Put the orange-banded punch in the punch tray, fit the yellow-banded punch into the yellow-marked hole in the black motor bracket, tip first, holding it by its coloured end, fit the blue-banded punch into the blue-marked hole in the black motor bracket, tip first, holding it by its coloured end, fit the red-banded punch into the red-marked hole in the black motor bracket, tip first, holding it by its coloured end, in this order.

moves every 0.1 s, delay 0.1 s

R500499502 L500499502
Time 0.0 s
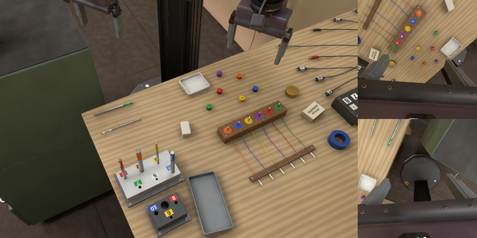C554 R443645434500600500411500546110e410527488 L542634400500600500411500546110e583541459

hold
R499500501 L499500500499502500500
R499500501 L498502498498504501500
L497503497498506502500
L496504495497509503500
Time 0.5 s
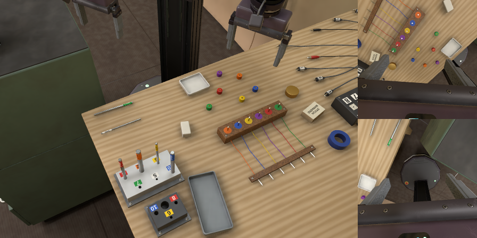C554 R443645434500600500411500546110e410527487 L542635399499600499413500550110e583541459

L494506492496512503500
L493508490495513504500e507512494
L492508488493515504500e509514495
L490509487492518504500e508514495
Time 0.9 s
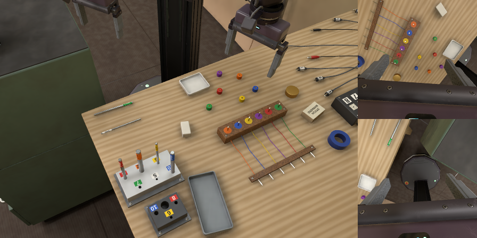C554 R443645434500600500411500546110e410527487 L539639395492599493424499565110e586545458

L488510486491520504500e508515495
L487510484489521504500e509517495
L485510482487522504500e509518494
L483511481486523503500e508519493
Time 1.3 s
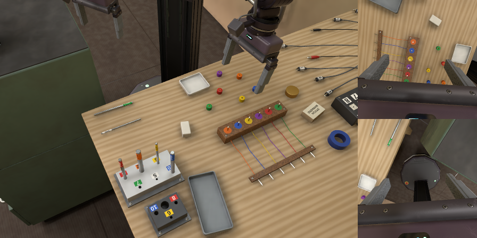C554 R443645434500600500411500546110e410527488 L534643387483597482448506585110e589551457

L482511481485524502500e507521492
L480509480483524501500e507522492
L478508480481524500500e507523491
L476508480480524499500e506524490
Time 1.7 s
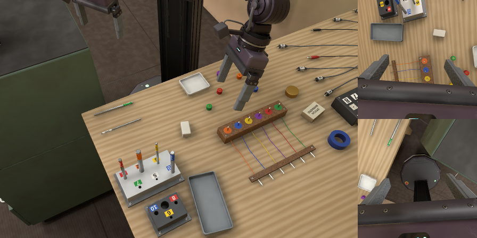C554 R443645434500600500411500546110e410527488 L526648378471590468481527594110e593560454

L475507480479524497500e504524489
L475506481478523496500e503526489
L475505482477521494500e502525489
L474504483476520493500e500524488
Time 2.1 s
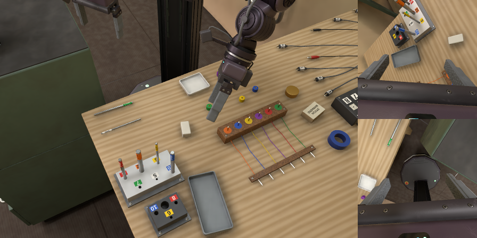C554 R443645434500600500411500546110e410527488 L515652368461579453516556581110e595570449

L474504484477519491500e498526486
L474502485477517489500e496526484
L475502488477516488500e496525484
L476501489478515487500
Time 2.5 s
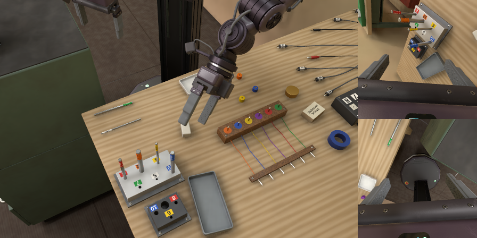C554 R443645434500600500411500546110e410527488 L504654361457566439545574549110e594581444

L476501491479513486500
L477502494480511485500
L478501495481510484500
L480501497482509483500e488518484
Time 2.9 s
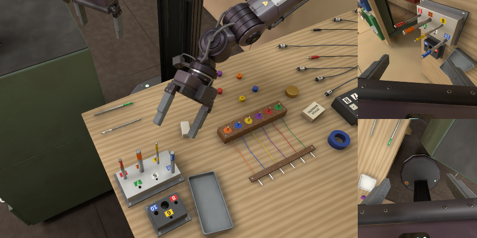C554 R443645434500600500411500546110e410527488 L493655356457555428568572515110e591591437

L481501499484508483500
L482499499485507483500
L484502502487507482500
L486501502489506483500e487510487
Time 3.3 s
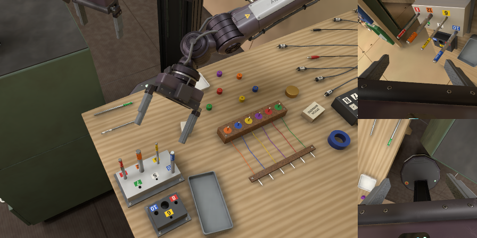C554 R443645434500600500411500546110e410527488 L485656355462548421585552491110e586598431

L487501503490505484500e487508487
L487501504491505485500e487508488
L489502505492504485500
L491500505493504487500
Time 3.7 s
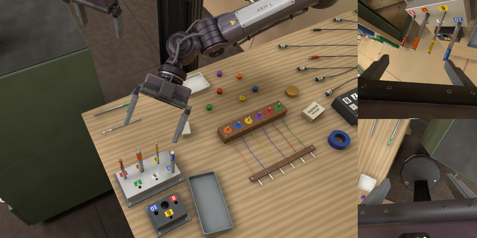C554 R443645434500600500411500546110e410527488 L480657356467546417594527478110e580602426

L492501505494503488500
L493501505495503489500
L494500504496502491500
L495500503497502493500
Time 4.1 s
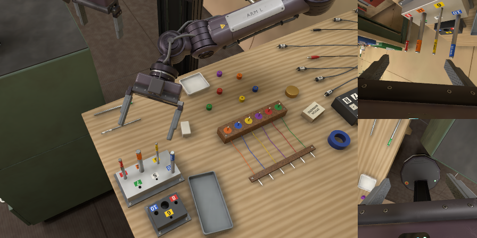C554 R443645434500600500411500546110e410527488 L476658357471544415596508472110e576605423

L497500503498501495500
L498500503499501497500
hold
hold
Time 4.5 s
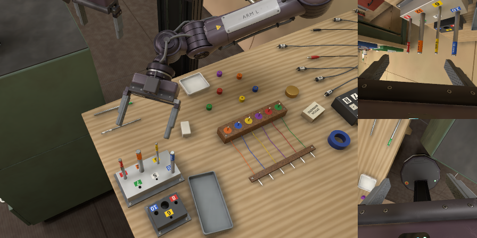C554 R443645434500600500411500546110e410527488 L475658358473544414595501470110e574606421

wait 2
L499499502
L499499503
hold
L500499503
L500499502
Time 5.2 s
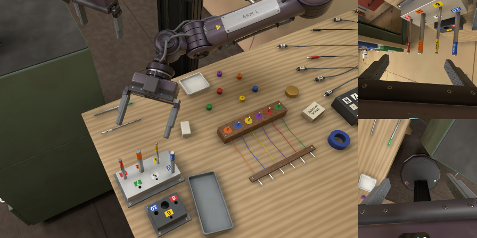C554 R443645434500600500411500546110e410527488 L475658358473544414595501470110e574606421

hold
L499500501499499499460
L498502500499496499460
L498505499500493500460
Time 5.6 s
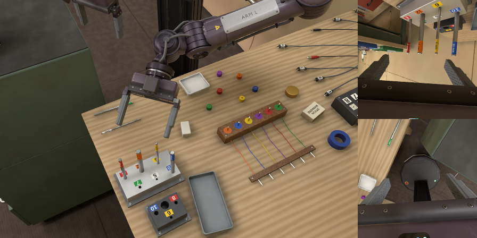C554 R443645434500600500411500546110e410527488 L475658358474544414596500471110e574606421

L498507499500491500500
L498508499500490500500
L497507499500490500460
L497507499500490500460
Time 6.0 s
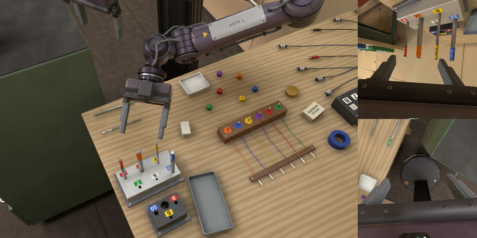C554 R443645434500600500411500546110e410527488 L474662357486544411599500485076e567610417

L498508498499490500460
L498510495499491500472
L498512490500491500500
L499514487500493500500
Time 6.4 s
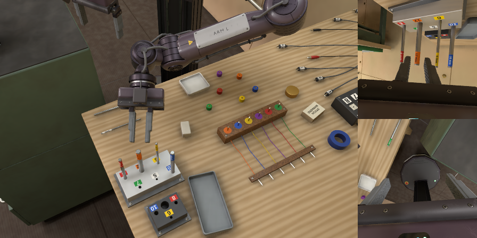C554 R443645434500600500411500546110e410527488 L473666354499544410600500499026e558612413

L500513486500496500500
L500510486
L500507489
L500503494
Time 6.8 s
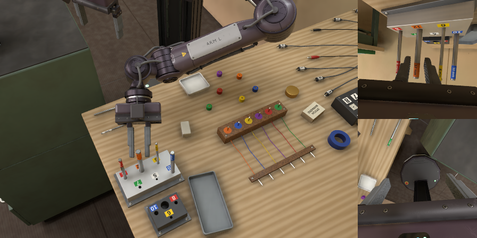C554 R443645434500600500411500546110e410527488 L473672347504544410600500505026e554617413

L500501498
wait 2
L499499502
L499499502500500500474
hold
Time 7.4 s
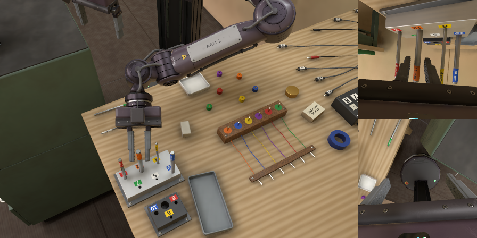C554 R443645434500600500411500546110e410527488 L473673346504544410600500505026e553618414

hold
hold
hold
hold
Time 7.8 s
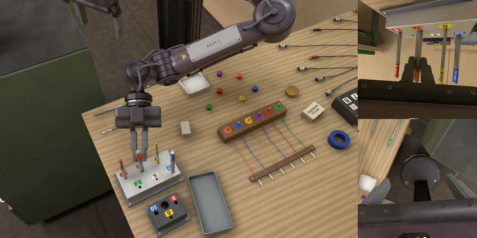C554 R443645434500600500411500546110e410527488 L473673346504544410600500505011e553618414

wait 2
L499495502
L499490502
L499485502
L500482502
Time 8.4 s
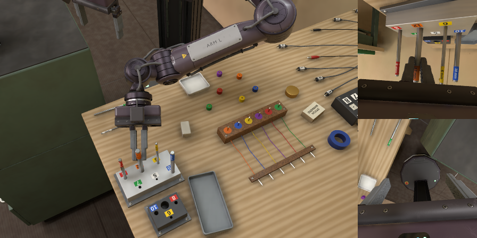C554 R443645434500600500411500546110e410527488 L473671346504544410600500505011e554618414

L500481502
L500480501
L501479500500498502500
L503478500499496504500
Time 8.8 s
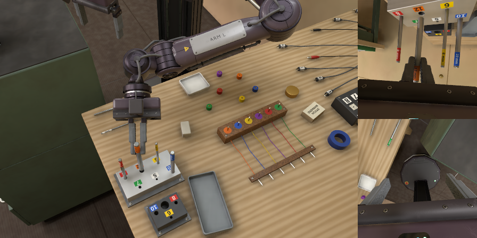C554 R443645434500600500411500546110e410527488 L473663346504544410600500505011e556618415

L507485500499491508500
L510492498498486513500
L513497497498482517500
L514498497498481519500
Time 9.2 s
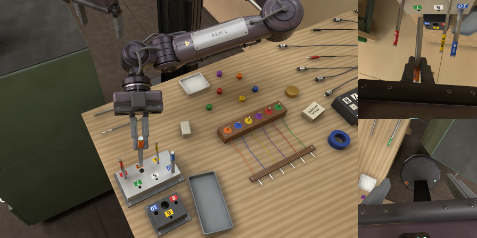C554 R443645434500600500411500546110e410527488 L476657345510544411598513518011e557618415

L515499497499479520500
L517499497499478520500
L517499497498478521500
L516500497498478521500
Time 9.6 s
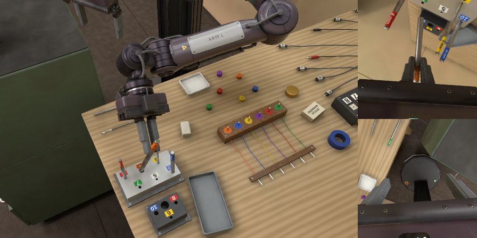C554 R443645434500600500411500546110e410527488 L483657343524548416579541546011e554622416

L516501498499477521500
L516502498498477521500
L516502497498478521500
L515502498498478521500
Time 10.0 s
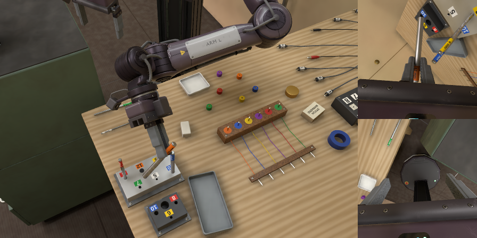C554 R443645434500600500411500546110e410527488 L491658341535556425541563566011e552626417

L515503498498478521500
L514504498498478521500
L514505498499478521500
L514505498499478521500e486511504
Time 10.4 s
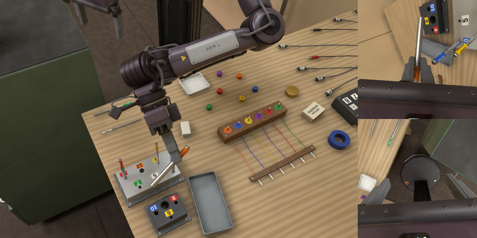C554 R443645434500600500411500546110e410527488 L498660339538566436495571570011e549631420

L514505498498477521500
L513506498498477521500
L513506497498478521500
L513506497498478521500
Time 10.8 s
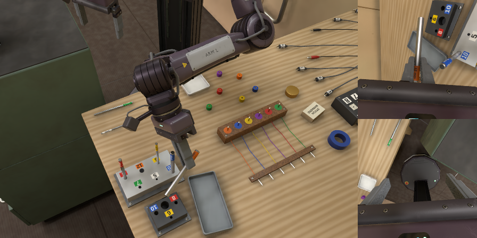C554 R443645434500600500411500546110e410527488 L504663338535578448449563559011e544636422

L512507497498478521500
L512507498498478521500
L511507498499479520500
L511507497499480519500
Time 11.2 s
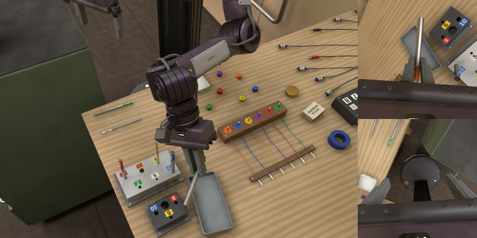C554 R443645434500600500411500546110e410527488 L510667336524586456415541534011e537642427

L510507497498481518500
L509507497498482516500
L508509498499484514500
L507513498499486513500
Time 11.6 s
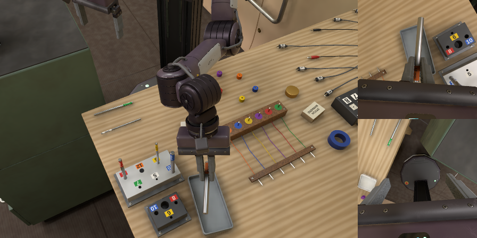C554 R443645434500600500411500546110e410527488 L514671334511591459401515506011e526646430

L504520499499491509500
L502525501499495504500
L500521501499498501500
L499512501
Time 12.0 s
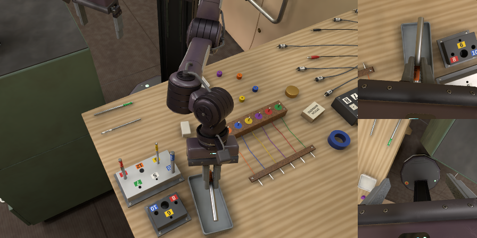C554 R443645434500600500411500546110e410527488 L517681333504592460400500491011e514648435

L499504502
L500500502
hold
hold
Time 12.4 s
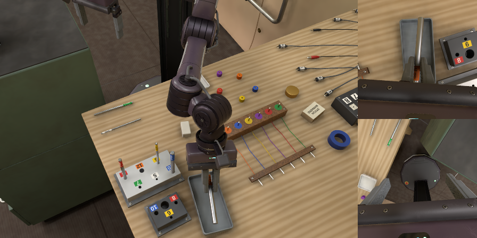C554 R443645434500600500411500546110e410527488 L517685333504591460400500490011e511649437

hold
hold
L500496501
hold
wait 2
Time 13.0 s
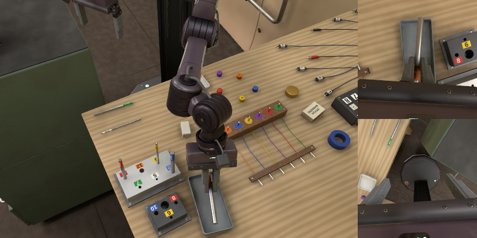C554 R443645434500600500411500546110e410527488 L517684332504591460400500491011e511649436

L500505501
L500512501
L499515502
L499515502
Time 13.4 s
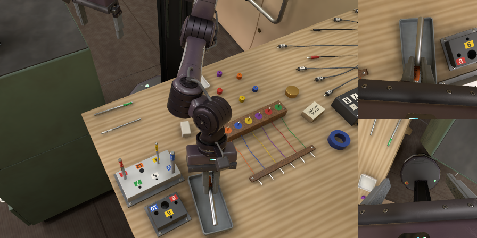C554 R443645434500600500411500546110e410527488 L517687332504591460400500491011e510649437

L500511502
L500507502
L500503502
hold
